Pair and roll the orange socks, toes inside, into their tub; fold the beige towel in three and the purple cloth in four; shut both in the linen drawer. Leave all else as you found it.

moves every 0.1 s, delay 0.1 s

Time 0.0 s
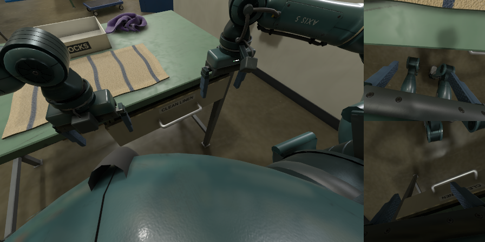C555 R528574331501600499407500463110e599529314 L448579294500600501593499536110e380534261 E479554

hold
R500498500 L500498500
R500493500e500493500 L500493500e500493500
R500486500e500485500 L500486500e500486500
R500480500e500479500 L500480500e500479500
R500475500e500477500 L500475500e500476500
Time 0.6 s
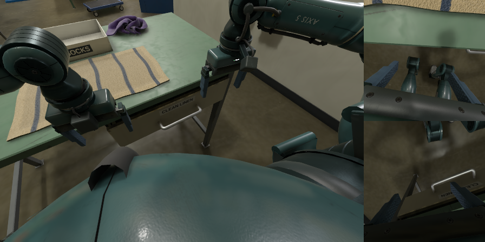C555 R528574331501600499407500463110e599530314 L448579294500600501593499536110e380535261 E479554

R500473500e500477500 L500473500e500476500
R500476500e499479500 L500476500e500478501
R500482500e500483500 L500482500e500482500
R500485500e500485500 L500485500e500485500
R500486500e500485500 L500486500e500486500
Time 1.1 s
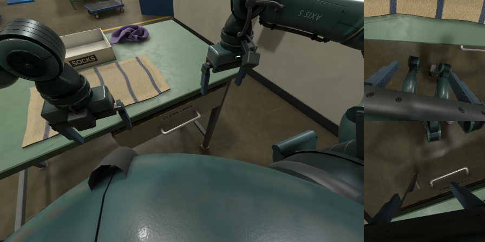C555 R528572331501600499407500463110e599529314 L448577294500600501593499536110e380533261 E479554

R500485500e500485500 L500485500e500485500
R500485500e500485500 L500485500e500485500
R500486500e500485500 L500486500e500486500
R500485500e500484500 L500486500e500485500
R500483500e500484500 L500483500e500483500
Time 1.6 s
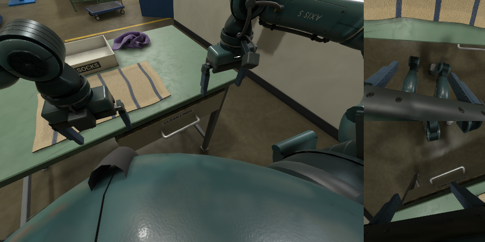C555 R528572331501600499407500463110e599528314 L448577294500600501593499536110e380533261 E479554

R500484500e500484500 L500483500e500484500
R500485500e500484500 L500484500e500484500
R500484500e500483500 L500484500e500484500
R500483500e500483500 L500484500e500483500
R500486500e500484500 L500487500e500484500
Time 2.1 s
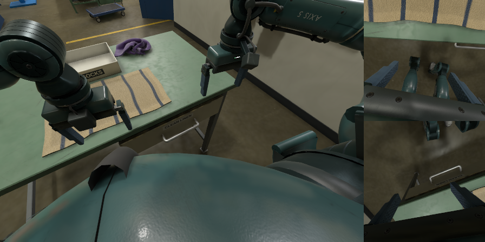C555 R528572331501600499407500463110e599529314 L448577294500600501593499536110e380534261 E479554

R500492500e501488500 L500493500e499489500
R500498500
L500500500
hold
hold
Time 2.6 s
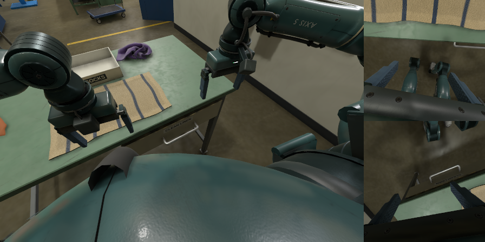C555 R528576331501600499407500463110e599530314 L448580294500600501593499536110e380535261 E479554

hold
E512500
E537500
E564500
E579500
E572500
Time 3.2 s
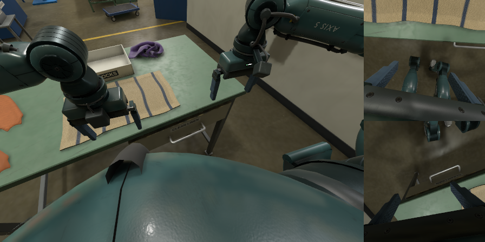C555 R539575327501600499403500474110e608530302 L456580299500600501597499525110e385535274 E485554

hold
hold
hold
hold
hold
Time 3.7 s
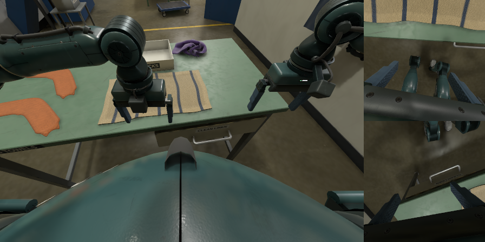C555 R562575313500600499400500499110e623530272 L474580308501600501600499500110e399535301 E500554

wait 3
B501502500
B501504501
B502507502
B503510502
B505514502
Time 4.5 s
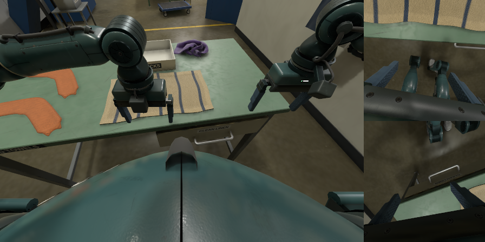C555 R562575313500600499400500499110e623530272 L474580308501600501600499500110e399535301 E500554

B505516503
B506518504
B507521504
B508523504
B508526505
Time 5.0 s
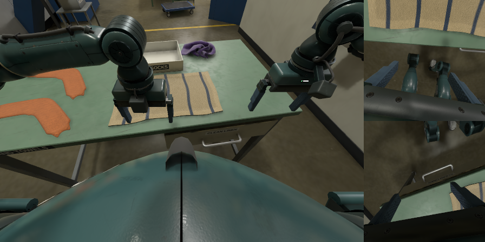C555 R562575313500600499400500499110e623530272 L474580308500600501600500500110e399535301 E500554

B509528505
B509530506
B510531506
B511533507
B511535507
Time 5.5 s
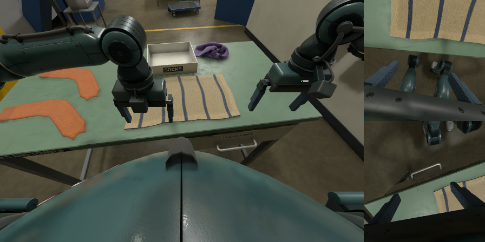C555 R562575313500600499400500499110e621530273 L474580308501600501600499500110e397535301 E500554

B512537507
B512538507
B513539507
B513540508
B513540508
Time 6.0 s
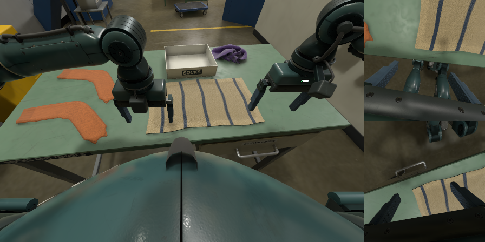C555 R562575313500600499400500499110e623530272 L474580308501600501600499500110e399535301 E500554

B513541508
B513541508
B513542508
B513541508
B513541508
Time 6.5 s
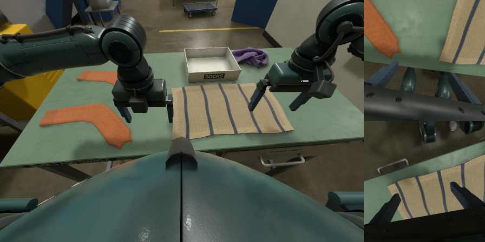C555 R562575313500600499400500499110e623530272 L474580308501600501600499500110e399535301 E500554

B513540507
B513540507
B512539507
B512538508
B511536507
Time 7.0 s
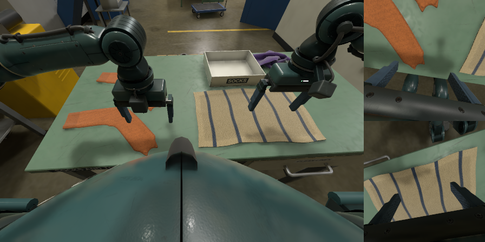C555 R562575313500600499400500499110e623530272 L474580308501600500600499500110e399535301 E500554

B511535507
B511533506
B511532506
B510530506
B509528506
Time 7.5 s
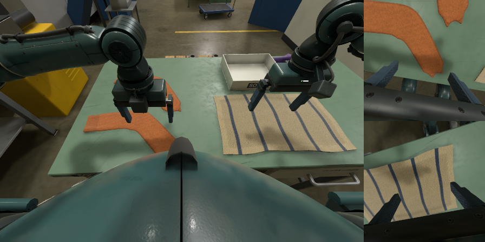C555 R562575313500600499400500499110e623530272 L474580308501600501600499500110e399535301 E500554

B508525505
B507523504
B506521504
B506518504
B505516503
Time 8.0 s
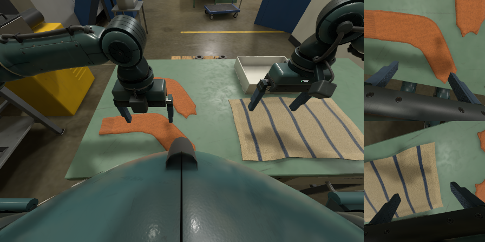C555 R562575313500600499400500499110e623530272 L474580308501600501600499500110e399535301 E500554

B504513502
B503510502
B503507502
B502504501
hold
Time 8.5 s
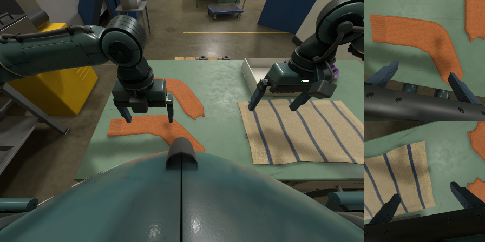C555 R562575313500600499400500499110e623530272 L474580308501600501600499500110e399535301 E500554

hold
R498498498500500500460 L499497502501500500460
R484486493500500500460 L491485515503500500460
R468473487500500500460 L483471529506500500460
R460466483500500500460 L479464536508499500460
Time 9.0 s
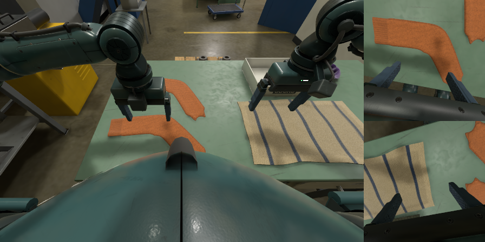C555 R559573312500600499400500499100e622529274 L473578310500600502600500500096e398533300 E500554

R460466482500500501460 L478463536508500500460
R461466481500500501460 L479462536508500501462
R461466482500500500467e473473525 L478462537509500501500
R465470484e473473521 L479463537509499500500
R472476488e477479515 L480466534508499500500e495481494
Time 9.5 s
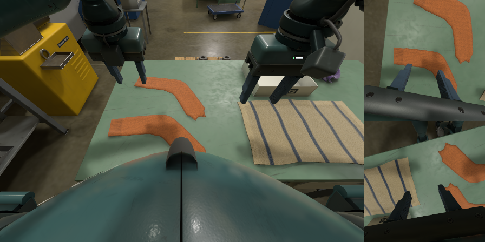C555 R539555303500600500400500499055e610518288 L462558329500599517600500500051e393525296 E500554

R484487493500499501500 L487478521e498484495
R494495497 L495491508
hold
L501500500501500500500
hold
